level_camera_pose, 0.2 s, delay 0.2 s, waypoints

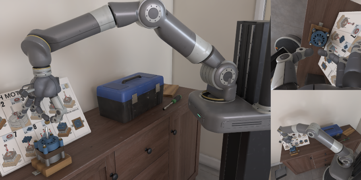R -328 365 784, -1 100 0, -89 -1 46, 12, tips 0 -19 158, 30 122 159, 0 16 160, -30 125 157. Base. Camera 555, -1 31 95, 100 3 0
R418591446499600500411499546012t500500500i500500500m500500500r500500500 B500500500

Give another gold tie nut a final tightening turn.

R416590446500600500402500518011i500504496r500499500
